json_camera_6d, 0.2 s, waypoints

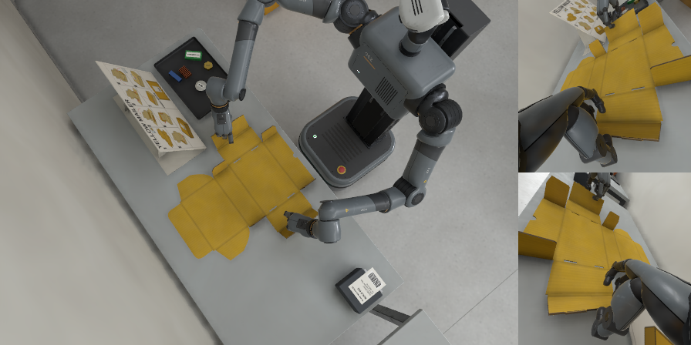R -124 -167 1522, -1 13 99, 5 99 -13, 25, tips 18 18 107, 27 76 109, 6 44 75, -13 40 67. L 149 192 1439, 8 28 96, 93 33 -17, 24, tips 17 -19 106, 27 -76 109, 6 -44 74, -13 -40 66. Base. Camera 1511, 0 -22 -97
{"right": {"position": [-0.124, -0.167, 1.522], "rotation": [0.998, -0.051, 0.019, 0.054, 0.990, -0.129], "gripper": 0.025, "thumb": [0.018, 0.018, 0.107], "index": [0.027, 0.076, 0.109], "middle": [0.006, 0.044, 0.075], "ring": [-0.013, 0.040, 0.067]}, "left": {"position": [0.149, 0.192, 1.439], "rotation": [0.359, -0.904, 0.234, 0.930, 0.325, -0.170], "gripper": 0.024, "thumb": [0.017, -0.019, 0.106], "index": [0.027, -0.076, 0.109], "middle": [0.006, -0.044, 0.074], "ring": [-0.013, -0.040, 0.066]}, "base": [0.000, 0.000, 0.000]}

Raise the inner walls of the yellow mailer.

{"right": {"position": [-0.124, -0.170, 1.516], "rotation": [0.998, -0.054, 0.006, 0.055, 0.977, -0.207], "gripper": 0.023, "thumb": [0.022, 0.021, 0.106], "index": [0.026, 0.076, 0.109], "middle": [0.006, 0.044, 0.075], "ring": [-0.013, 0.040, 0.066]}, "left": {"position": [0.150, 0.191, 1.431], "rotation": [0.357, -0.906, 0.226, 0.934, 0.345, -0.095], "gripper": 0.023, "thumb": [0.021, -0.020, 0.106], "index": [0.026, -0.076, 0.109], "middle": [0.006, -0.044, 0.075], "ring": [-0.013, -0.040, 0.066]}, "base": [0.000, 0.000, 0.000]}
